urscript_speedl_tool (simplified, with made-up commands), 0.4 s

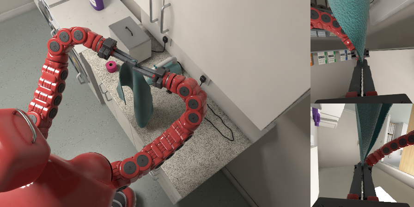R -75 757 576, -87 9 48, -48 0 -87, 3. L -84 727 581, 89 24 -39, 41 -1 91, 3. Camera 1290, 0 88 47, 100 0 0

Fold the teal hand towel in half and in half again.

right: speedl(in_tool([0.000, 0.000, 0.000, 0.00, 0.00, 0.00]), a=5)
right: rq_move(254)
left: speedl(in_tool([0.000, 0.000, 0.000, 0.00, 0.00, 0.00]), a=5)
left: rq_move(255)
